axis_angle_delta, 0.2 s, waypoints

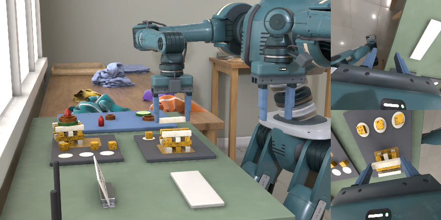R 405 -9 95, -1 0 -100, -97 25 1, 77. L 309 316 157, 0 0 -100, 97 -26 0, 50. Base. Camera 999 1126 382, -44 -87 -20, -89 45 0

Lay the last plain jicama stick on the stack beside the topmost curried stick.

right position: -0.1 0.2 -0.4; rotation: 0.30 -0.01 -0.95 0.5; gripper: 7.5
left position: 0.0 0.0 0.0
base: 0.0 0.0 0.0
